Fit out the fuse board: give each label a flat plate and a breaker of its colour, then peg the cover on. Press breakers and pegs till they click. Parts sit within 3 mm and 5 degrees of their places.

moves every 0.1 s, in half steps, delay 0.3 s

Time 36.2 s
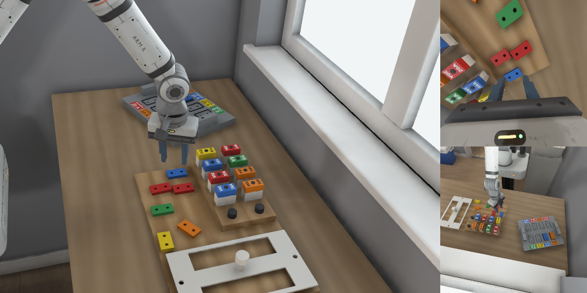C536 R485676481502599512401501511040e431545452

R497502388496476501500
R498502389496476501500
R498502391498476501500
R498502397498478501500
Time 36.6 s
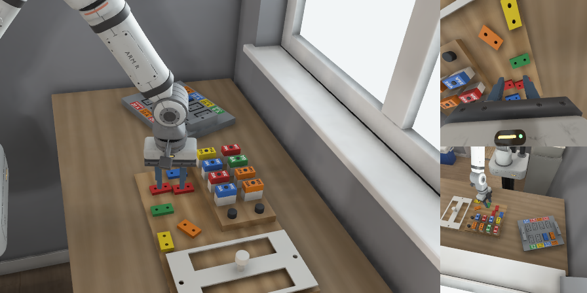C536 R485676457500599511400501493040e432542440

R497512420496482501500
R500522446498488499500
R500528473498494499500
R501528490
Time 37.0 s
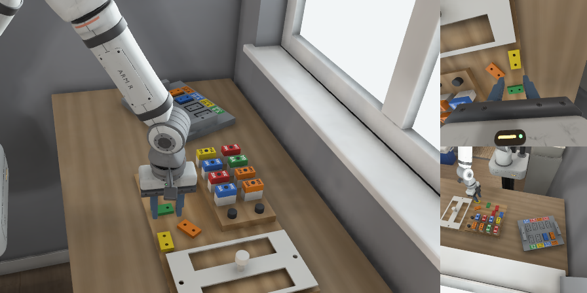C536 R485677434498600509403500476040e432542428

R500518500
R499508502
R500502500
hold
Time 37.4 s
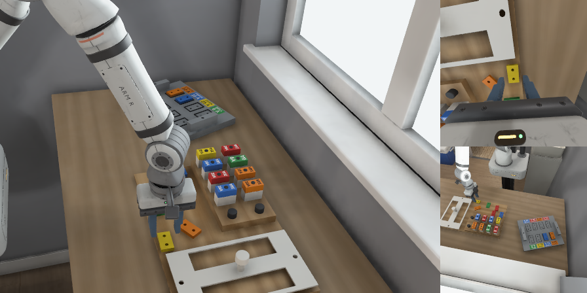C536 R485682429497600508404500472040e436545424

hold
hold
R500510500
R500522500
R502528501
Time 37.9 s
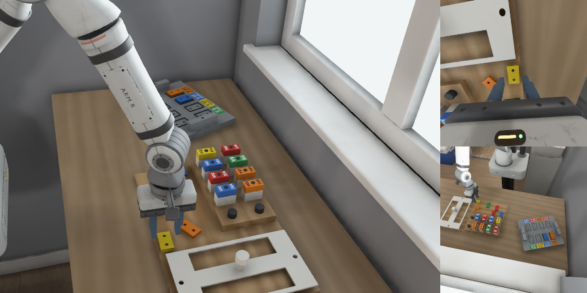C536 R485683429497600508404500472040e437545424

R502526501
R500516500
hold
R498500499
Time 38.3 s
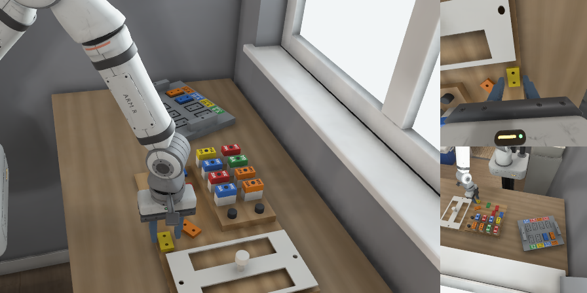C536 R485687429497600508404500472040e440547424

R498500499500500500496
R500500500
hold
R500500500500500500496
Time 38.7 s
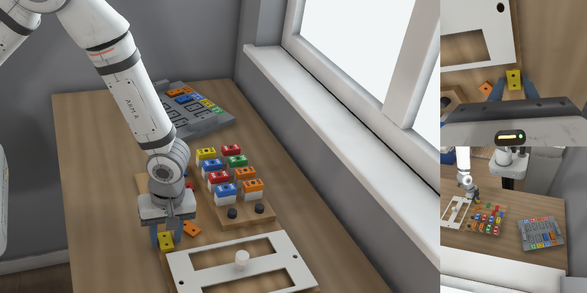C536 R485689429498600508404500472040e441549424

hold
R500500500500500500496
hold
R500498500500500500496
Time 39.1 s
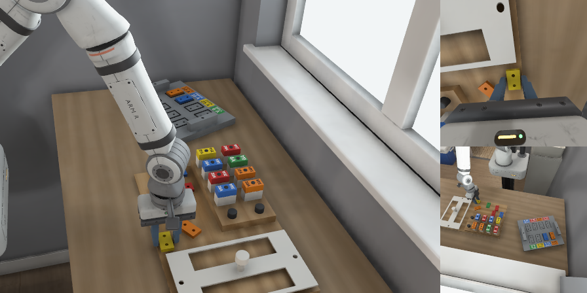C536 R485689429498600508404500472034e441549424

hold
R500500500500500500496
R500500500
hold
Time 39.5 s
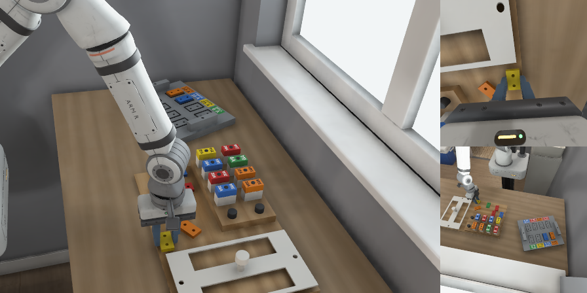C536 R485689429497600508404500472027e441549424

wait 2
R500486500
R499468502
R500442513
R501426530500502500500
R503428557500512500500
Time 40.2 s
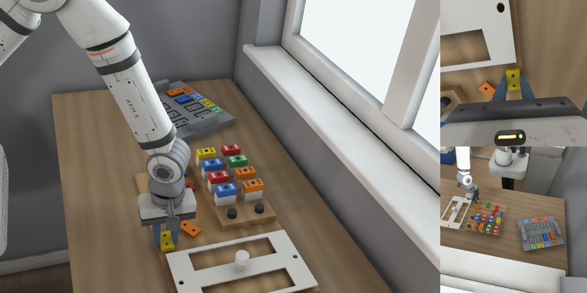C536 R485688429497600508404500472027e441548424

R505444585500524500500
R510470605502528501500
R509488614502528501500
R509500616502528501500
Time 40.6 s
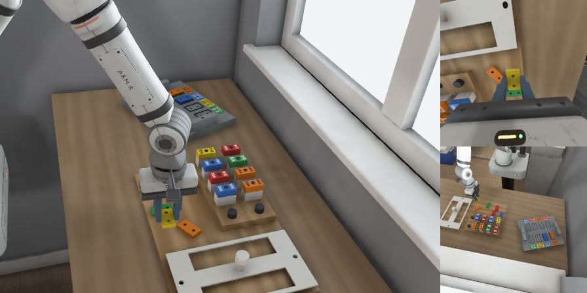C536 R485674435498600508403500476027e431541428

R509500616502526501500
R507500613502526501500
R507502613500528500500
R509502616500528500500
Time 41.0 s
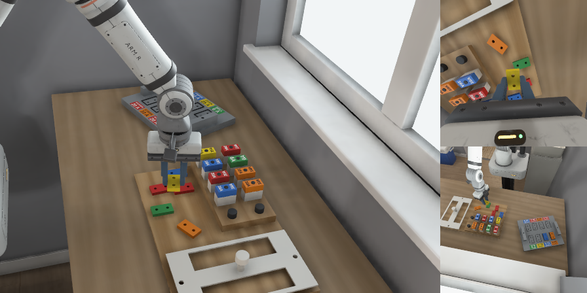C536 R487670459500600508400500497027e429541439

R509500616502526499500
R507500613502526499500
R507500613502528501500
R509500614502528501500
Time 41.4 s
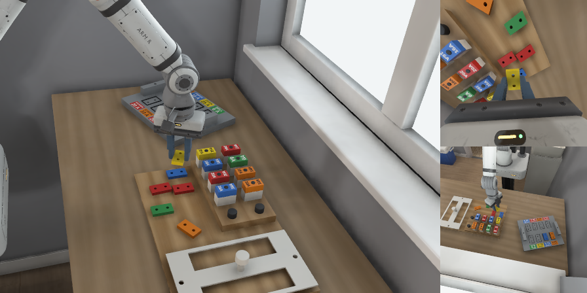C536 R489670484501600508401500517027e430544452

R509500614500528500500
R509500614500526500500
R509500614502526499500
R508500611502528499500
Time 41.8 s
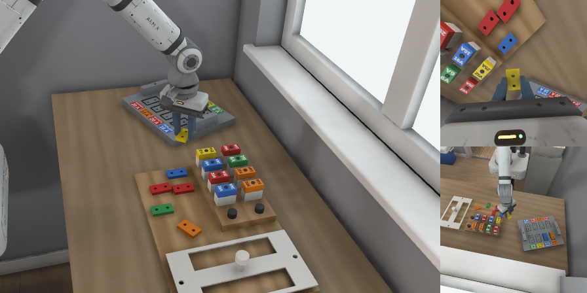C536 R490671508503600508407500536027e431550464

R508500611500528500500
R507500613500526500500
R509502614502526499500
R508502611502528499500
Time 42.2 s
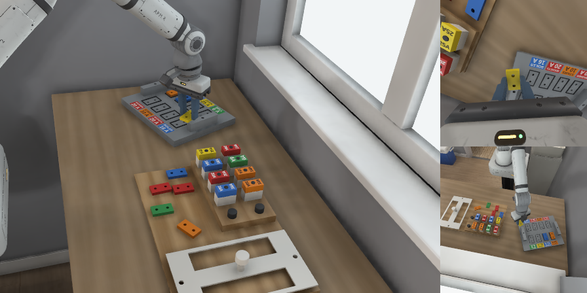C536 R492671533505600507416500554027e432560477

R508506605502526501500
R507526581500518500500
R505546552501512498500
R503546526502506499500
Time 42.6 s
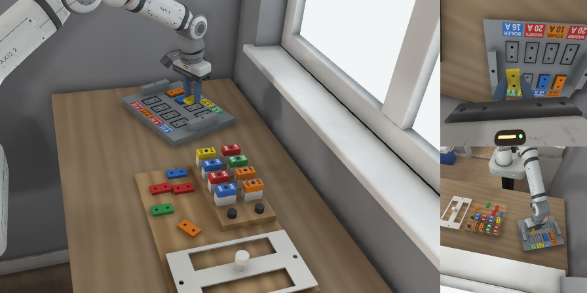C536 R494671557506600506429500570027e433575490

R501534509
R500518500
hold
hold
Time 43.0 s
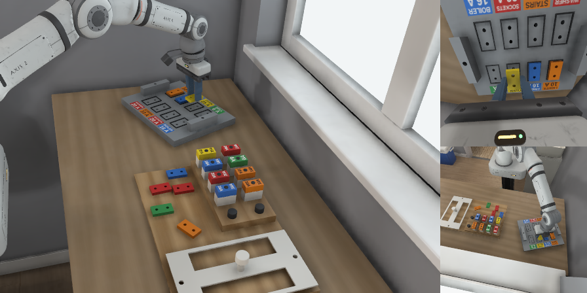C536 R495679570507600505436500577027e435590498

R501500498
hold
R500500500
R500500500
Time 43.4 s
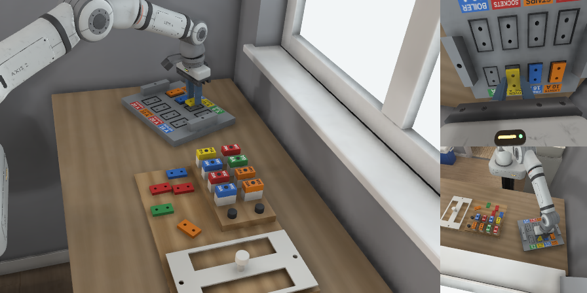C536 R495681570507600506436500577027e435591499

R500506500
R500514500498500501500
R500516500
R500512500
R500508500
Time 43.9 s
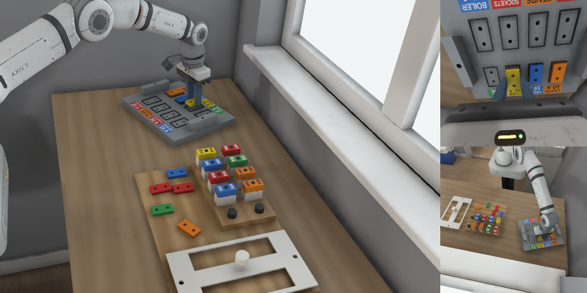C536 R495682570507600506436500577027e435592499

R500508500
R500506500
hold
hold
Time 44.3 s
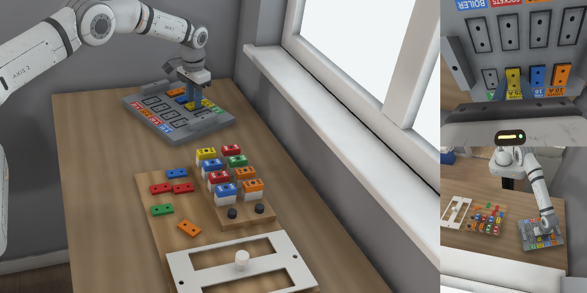C536 R495685570506600505436500577027e436594499

R500502500500500500510
R500502500500500500509
hold
hold
hold
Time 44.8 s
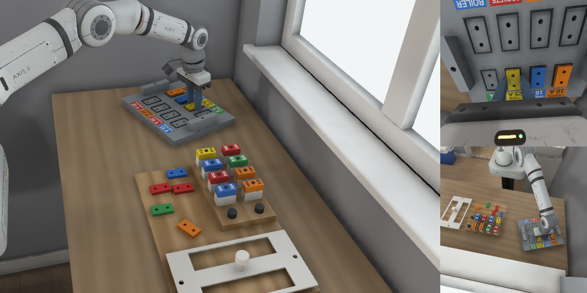C536 R495686570506600505436500577027e436595500

hold
hold
R500486500
R499470496
R497452482500502500500
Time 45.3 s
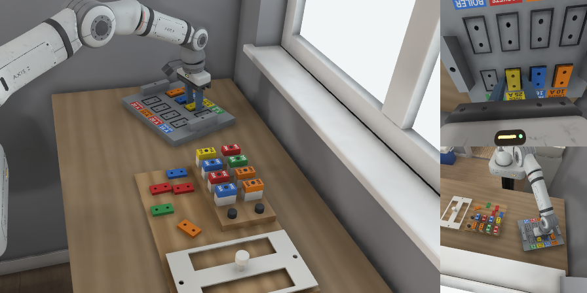C536 R495686570506600505436500577036e436595500

R496446465500504500504
R492458437500506500500
R488482409500508500500
R487496393500510500500
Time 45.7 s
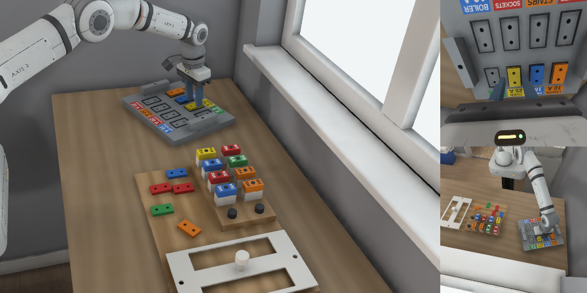C536 R495681568506600505437500577036e435590498

R486498389500510500500
R484500388500510500500
R484502387500510500500
R486502387500510500500
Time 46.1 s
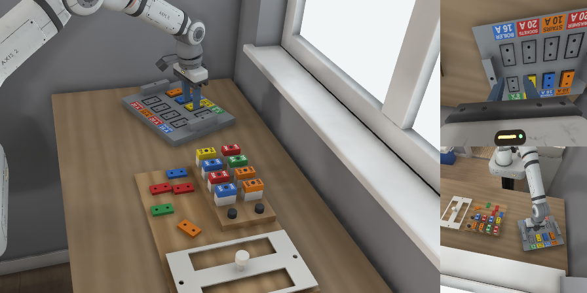C536 R493675551507600505441500581040e433572488

R486502389498510501500
R486500389498510501500
R486502389500510500500
R486502387500510500500
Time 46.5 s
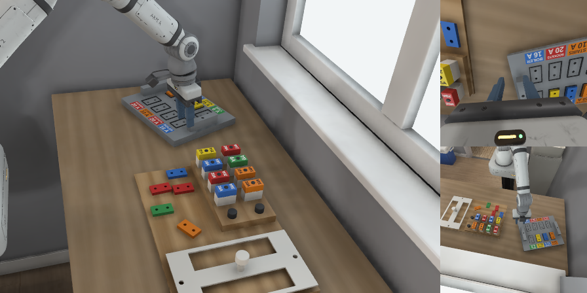C536 R490675527508600505447500585040e431558476

R486500387498510499500
R486500389498510499500
R486502389500510500500
R488502390499510502500
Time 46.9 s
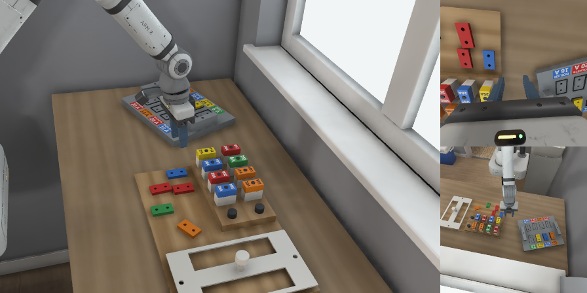C536 R487676502508600505454499589040e430549464

R488502390499510502500
R487500392498510499500
R486502395498510499500
R490512417500508500500
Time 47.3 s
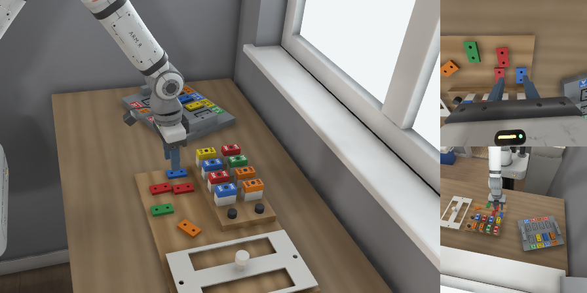C536 R484676478508600504461499592040e429543452

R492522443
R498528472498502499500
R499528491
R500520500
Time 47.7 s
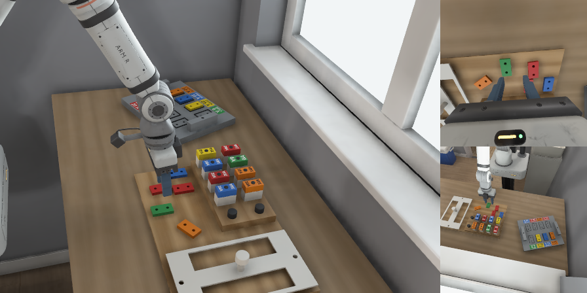C536 R481677457508600504467499594040e428540441

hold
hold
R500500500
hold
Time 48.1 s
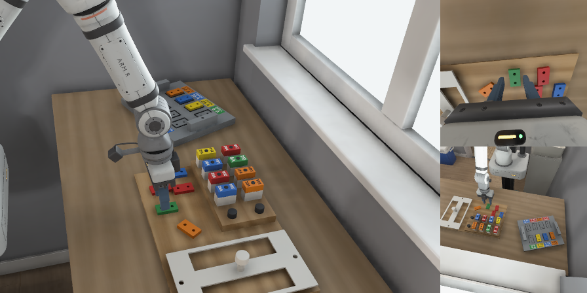C536 R481683453508600503468500595040e432543440

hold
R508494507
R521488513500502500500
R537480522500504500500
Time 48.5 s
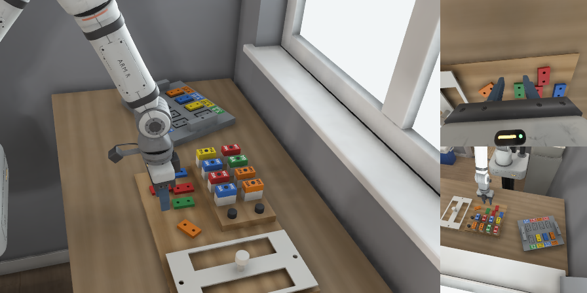C536 R481683453508600503468500595040e432543440

R549476530500504500500
R546486529500504500500
R533504521
R518518510
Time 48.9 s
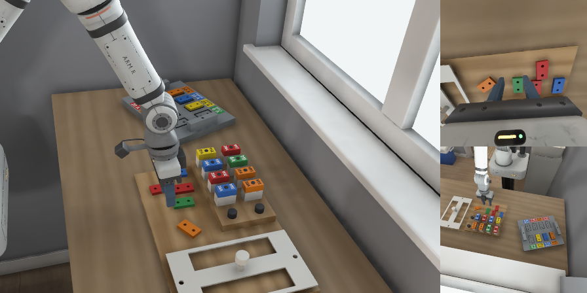C536 R486681456509600503470500595040e433543441

R506524502
R500516500
R498508499
hold
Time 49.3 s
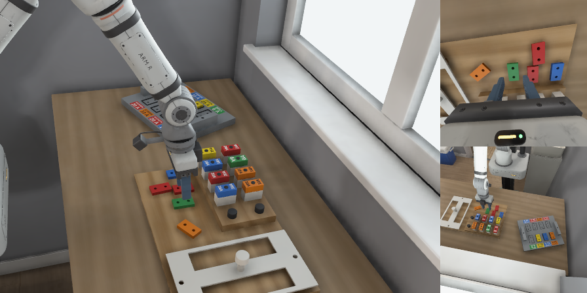C536 R493681461508600502471500596040e436546444

hold
hold
R500512500
R498524499
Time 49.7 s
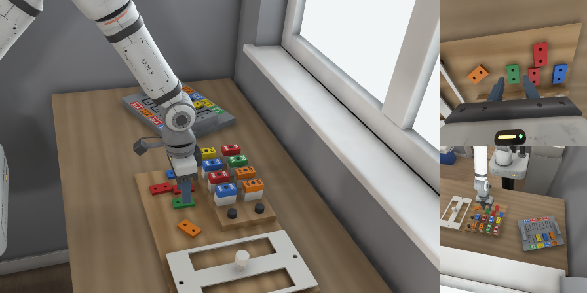C536 R493683461509600502471500596040e437548444

R498528499
R498526499
R500516500
hold
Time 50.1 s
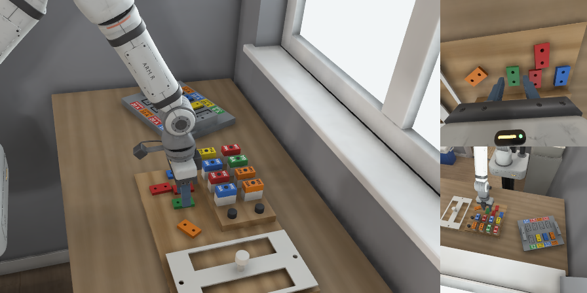C536 R493686461509600502471500596040e439549444

hold
R498500499500500500496
hold
hold
hold
